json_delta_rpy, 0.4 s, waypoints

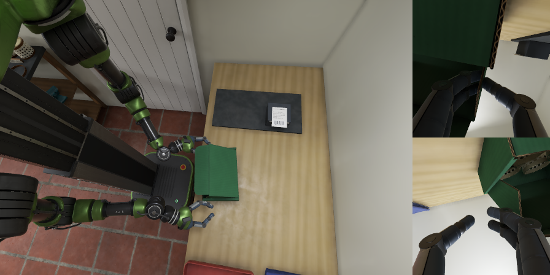R 466 -167 942, 84 38 -38, -33 93 19, 19, tips 0 -19 145, 12 17 146, -12 17 147. L 426 127 919, 100 -4 -7, 3 100 -6, 0, tips 0 8 144, 12 -5 145, -12 -6 146. Base. Camera 532 -165 1881, -13 33 -93, 99 15 -9

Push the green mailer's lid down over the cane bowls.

{"right": {"position": {"x": 69.5, "y": 57.6, "z": 21.9}, "rotation": {"roll": 3.0, "pitch": 24.0, "yaw": 6.8}, "thumb": {"thumb_x": 0.0, "thumb_y": 0.0, "thumb_z": 0.7}, "index": {"index_x": 0.0, "index_y": 0.1, "index_z": 0.0}, "middle": {"middle_x": 0.0, "middle_y": 0.1, "middle_z": 0.0}}, "left": {"position": {"x": 0.0, "y": -0.2, "z": -0.2}, "rotation": {"roll": 0.1, "pitch": 0.1, "yaw": 0.1}, "thumb": {"thumb_x": 0.0, "thumb_y": -22.0, "thumb_z": -12.0}, "index": {"index_x": 0.0, "index_y": 21.0, "index_z": -12.0}, "middle": {"middle_x": 0.0, "middle_y": 19.4, "middle_z": -10.8}}, "base": {"forward": 0.3, "left": 0.3, "turn_left": 0.0}}
